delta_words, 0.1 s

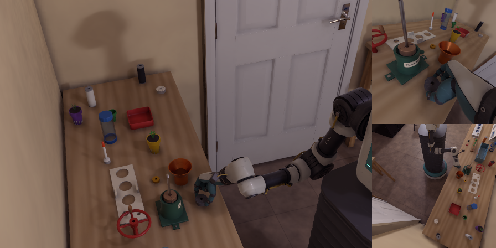R -3 1224 1031, -31 92 -24, -62 0 78, 26, tips 15 19 124, 15 74 125, 6 45 63, -10 42 56, -22 41 51. Base. Camera 2097, -3 64 77, 100 5 0

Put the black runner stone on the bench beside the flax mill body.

R down 15 tipaway 0 close 15t501514497i502486497m500500500r500500500l501499501 B500500500
